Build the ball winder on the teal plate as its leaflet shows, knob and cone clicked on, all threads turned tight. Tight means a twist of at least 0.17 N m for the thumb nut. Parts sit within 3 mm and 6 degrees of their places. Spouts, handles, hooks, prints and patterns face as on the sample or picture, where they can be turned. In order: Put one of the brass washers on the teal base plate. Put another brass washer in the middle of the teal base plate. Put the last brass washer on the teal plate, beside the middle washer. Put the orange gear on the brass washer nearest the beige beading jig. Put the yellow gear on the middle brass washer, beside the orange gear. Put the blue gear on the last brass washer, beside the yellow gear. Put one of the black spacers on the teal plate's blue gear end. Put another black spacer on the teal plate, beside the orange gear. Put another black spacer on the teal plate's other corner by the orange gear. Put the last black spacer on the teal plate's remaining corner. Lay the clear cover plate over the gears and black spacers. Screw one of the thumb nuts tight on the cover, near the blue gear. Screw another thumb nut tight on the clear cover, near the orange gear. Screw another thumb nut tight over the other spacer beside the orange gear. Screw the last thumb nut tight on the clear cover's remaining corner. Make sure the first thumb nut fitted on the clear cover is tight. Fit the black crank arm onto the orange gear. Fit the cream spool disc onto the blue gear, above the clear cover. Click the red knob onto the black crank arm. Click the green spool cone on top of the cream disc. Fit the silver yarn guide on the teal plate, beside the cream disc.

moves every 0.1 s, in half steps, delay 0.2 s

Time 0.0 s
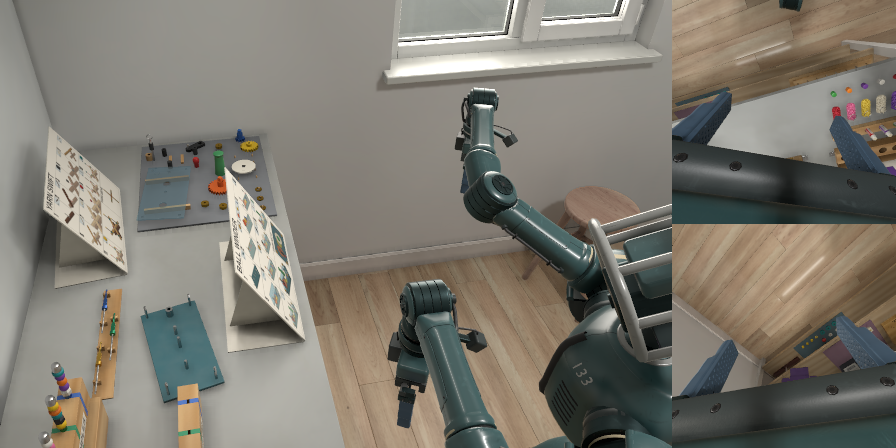C538 R587725581501600500470501405110e580684507 L534717411501600500470501405110e552675339

hold
R500496500 L500496500
R500488500e500488500 L500488500e500488500
R500474500e500474500 L500474500e500474500
R500462500e500462500 L500462500e500462500
R500452500e502456500 L500452500e500456502
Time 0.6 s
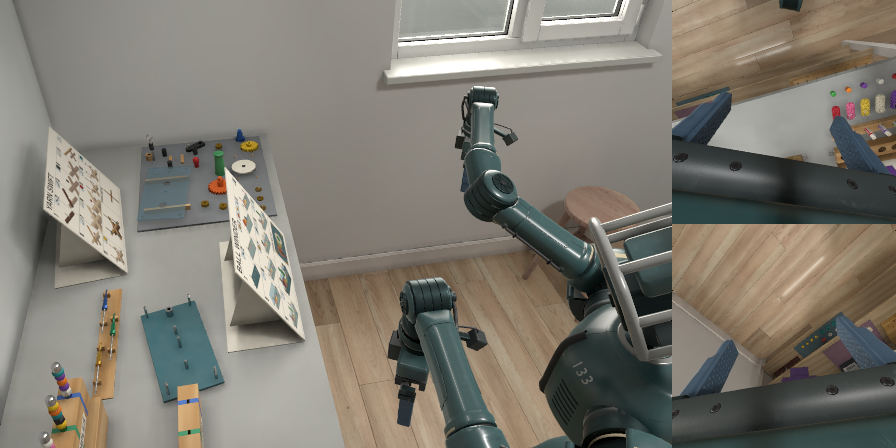C538 R587723581501600500470501405110e580683507 L534715411501600500470501405110e552674339

R500448500e502452502 L500448500e500454502
R500450500e502454500 L500450500e500454500
R500454500e500456500 L500456500e500456500
R500458500e500456500 L500458500e500456500
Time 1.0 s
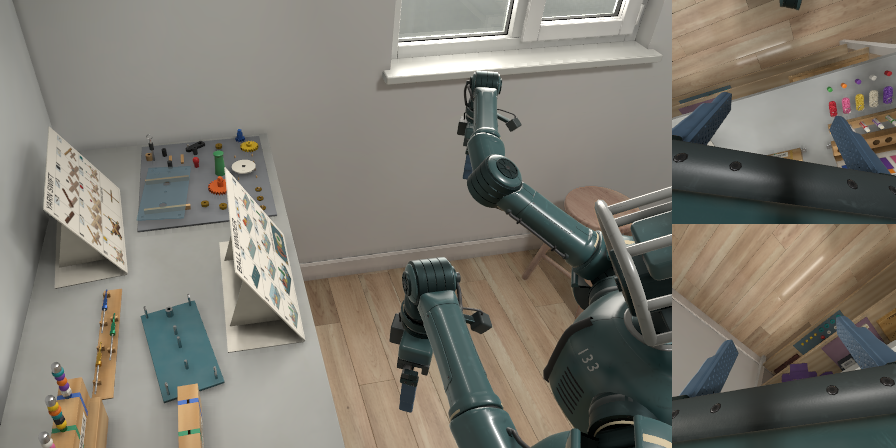C538 R587713581501600500470501405110e580675507 L534705411501600500470501405110e553666339

R500458500e500456500 L500458500e500456500
R500456500e500456500 L500456500e500456500
R500456500e500458500 L500456500e500456500
R500458500e500458500 L500458500e500458500
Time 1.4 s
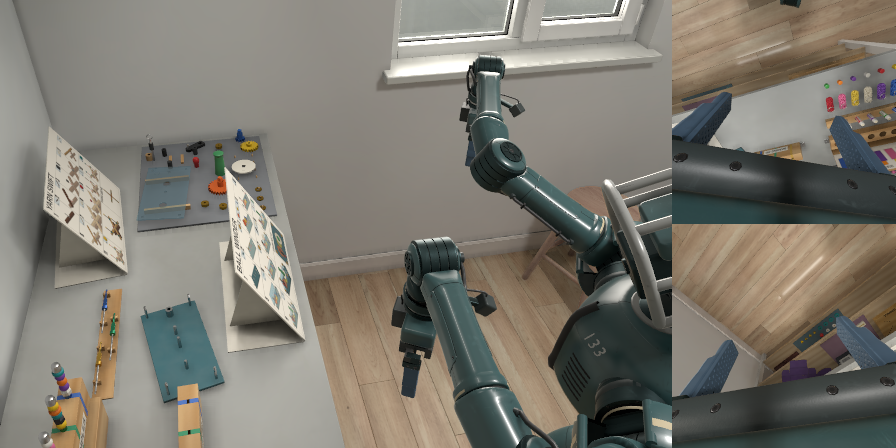C538 R587704581501600500470501405110e580665507 L534696411501600500470501405110e553656339

R500460500e500458500 L500460500e500458500
R500458500e500458500 L500458500e500458500
R500458500e500458500 L500458500e500458500
R500460500e500458500 L500458500e500458500
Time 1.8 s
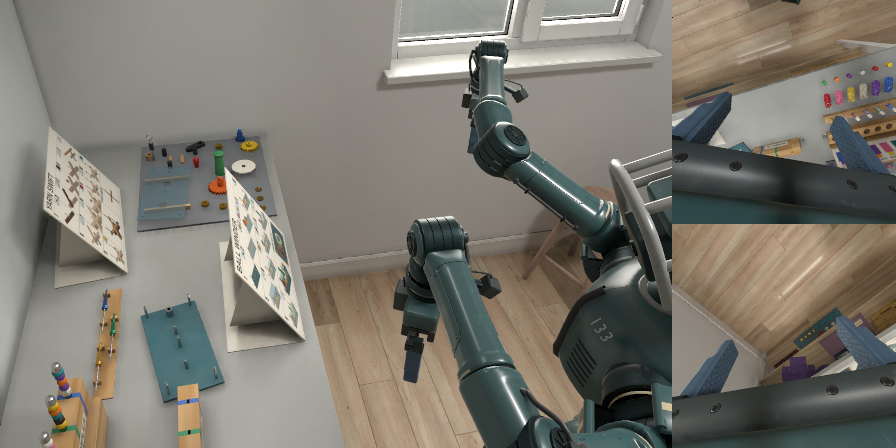C538 R587695581501600500470501405110e580656507 L534687411501600500470500405110e553647339

R500460500e500458500 L500460500e500458500
R500464500e498462498 L500466500e498460498
R500476500e496468498 L500476500e498468498
R500490500 Le498482498
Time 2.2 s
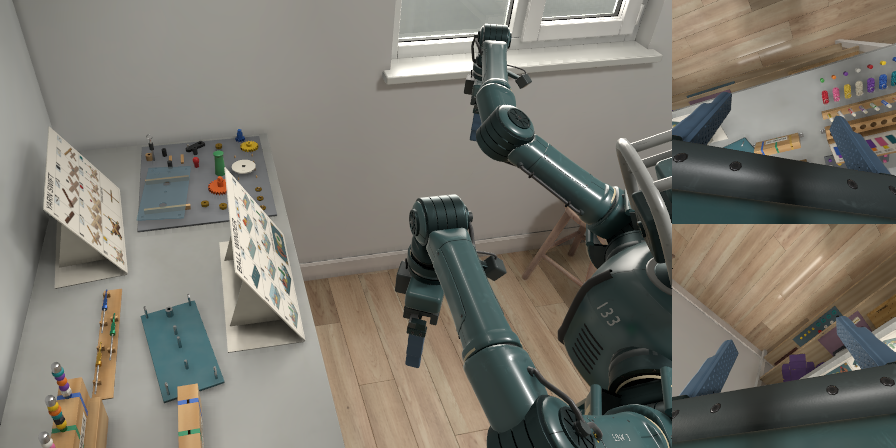C538 R587686581501600500470501405110e580647507 L534678411501600500470501405110e553639339

L500498500
hold
hold
hold
